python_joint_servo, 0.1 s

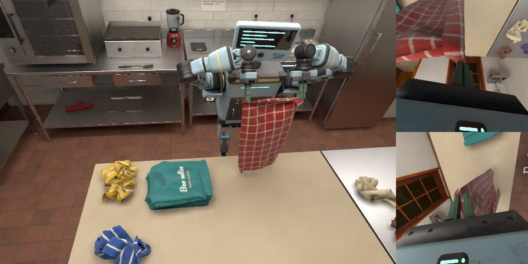R joints 145 35 -80 106 103 -103 -17, 411 -142 1362, 50 -1 -87, -87 -1 -50, 9. L joints 145 34 -80 105 -77 103 -116, 409 133 1363, 49 1 -87, 15 98 9, 2. Torso joints 488. Base. Camera 1341 -498 2004, -74 10 -67, 11 99 3
right.servo_j([2.528, 0.606, -1.396, 1.852, 1.790, -1.804, -0.296])
right.gripper.move(0.009)
left.servo_j([2.535, 0.585, -1.400, 1.841, -1.337, 1.796, -2.025])
left.gripper.move(0.002)
torso.move(0.488)
base.move(0.000, 0.000, 0.000)

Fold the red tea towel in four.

right.servo_j([2.533, 0.611, -1.363, 1.875, 1.908, -1.850, -0.241])
right.gripper.move(0.004)
left.servo_j([2.546, 0.578, -1.372, 1.861, -1.219, 1.850, -1.961])
left.gripper.move(0.000)
